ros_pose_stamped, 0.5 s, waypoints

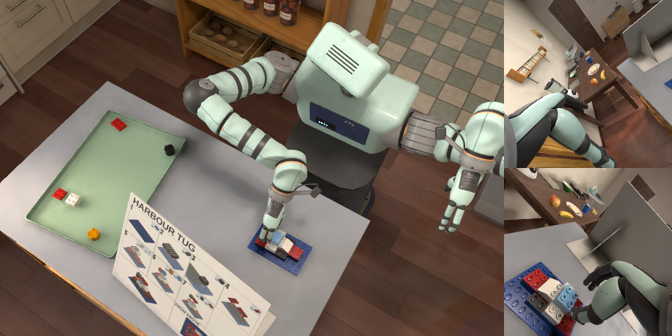R 515 -3 96, 1 2 -100, 100 -1 1, 40, tips 13 13 104, 18 65 105, 3 65 105. L 370 331 335, 0 0 -100, -97 -26 0, 81, tips 13 10 103, 18 -89 104, 3 -90 105. Base. Camera 945 186 1199, -44 -26 -86, -52 86 0
right_pose: {position: {x: 0.5147, y: -0.0029, z: 0.0955}, orientation: {x: -0.709, y: -0.705, z: -0.008, w: 0.003}}
right_gripper: {position: 0.0401}
right_thumb: {thumb_x: 0.0127, thumb_y: 0.0128, thumb_z: 0.1042}
right_index: {index_x: 0.0178, index_y: 0.0654, index_z: 0.1052}
right_middle: {middle_x: 0.0034, middle_y: 0.0655, middle_z: 0.1051}
left_pose: {position: {x: 0.3699, y: 0.3311, z: 0.3355}, orientation: {x: 0.793, y: -0.609, z: 0.000, w: 0.002}}
left_gripper: {position: 0.0806}
left_thumb: {thumb_x: 0.0128, thumb_y: 0.0103, thumb_z: 0.1033}
left_index: {index_x: 0.0178, index_y: -0.0890, index_z: 0.1043}
left_middle: {middle_x: 0.0035, middle_y: -0.0895, middle_z: 0.1052}
base: {forward: 0.0000, left: 0.0000, turn_left: 0.000}

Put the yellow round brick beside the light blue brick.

right_pose: {position: {x: 0.5370, y: -0.1992, z: 0.1006}, orientation: {x: -0.749, y: -0.663, z: -0.005, w: 0.004}}
right_gripper: {position: 0.0404}
right_thumb: {thumb_x: 0.0129, thumb_y: 0.0121, thumb_z: 0.1042}
right_index: {index_x: 0.0179, index_y: 0.0655, index_z: 0.1052}
right_middle: {middle_x: 0.0035, middle_y: 0.0651, middle_z: 0.1050}
left_pose: {position: {x: 0.3699, y: 0.3298, z: 0.3357}, orientation: {x: 0.793, y: -0.609, z: 0.000, w: 0.001}}
left_thumb: {thumb_x: 0.0127, thumb_y: 0.0103, thumb_z: 0.1033}
base: {forward: 0.0001, left: 0.0002, turn_left: 0.000}
